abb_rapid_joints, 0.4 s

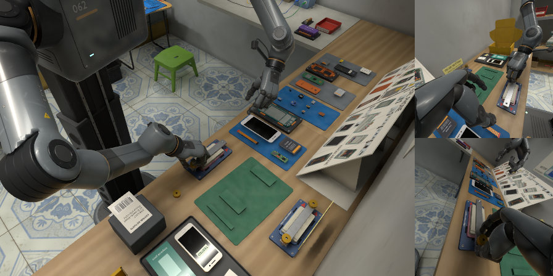R joints 61 41 -120 109 -16 -35 96, 346 29 55, 2 3 -100, 58 82 4, 29, tips 17 24 123, 26 69 124, 6 69 124, -13 40 66. L joints 44 87 -70 107 137 -45 -45, 429 264 186, -37 -28 -88, -61 79 0, 38, tips 17 -9 124, 27 -83 125, 6 -44 75, -13 -40 67. Torso joints 860. Base. Camera 682 -430 819, -35 57 -75, 84 54 2
T_ROB_R: MoveAbsJ [61.1,40.6,-120.0,109.1,-15.8,-35.5,96.2], vmax, fine, tool0;
T_ROB_R: g_MoveTo 29.0;
T_ROB_R: Set_thumb [16.5,23.5,123.1];
T_ROB_R: Set_index [25.5,69.2,124.3];
T_ROB_R: Set_middle [5.6,68.9,124.1];
T_ROB_R: Set_ring [-13.1,40.1,66.4];
T_ROB_L: MoveAbsJ [43.9,87.3,-70.0,106.7,136.8,-45.0,-45.0], vmax, fine, tool0;
T_ROB_L: g_MoveTo 37.8;
T_ROB_L: Set_thumb [17.1,-9.1,123.7];
T_ROB_L: Set_index [26.9,-83.2,124.9];
T_ROB_L: Set_middle [5.6,-43.6,74.5];
T_ROB_L: Set_ring [-13.1,-40.3,67.0];
Set_torso [859.7];
Set_base [0.0,0.0,0.0];

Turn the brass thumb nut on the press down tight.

T_ROB_R: g_MoveTo 5.4;
T_ROB_R: Set_thumb [18.2,40.1,120.1];
T_ROB_R: Set_index [24.9,57.7,123.2];
T_ROB_R: Set_middle [5.6,58.1,122.5];
T_ROB_R: Set_ring [-13.4,40.7,65.6];
T_ROB_L: MoveAbsJ [43.9,87.3,-70.0,106.7,136.8,-45.0,-44.9], vmax, fine, tool0;
T_ROB_L: Set_thumb [17.2,-9.0,123.7];
T_ROB_L: Set_index [26.4,-83.4,124.8];
T_ROB_L: Set_middle [5.6,-44.0,74.2];
T_ROB_L: Set_ring [-13.1,-40.3,67.1];
Set_base [0.1,-0.1,0.0];
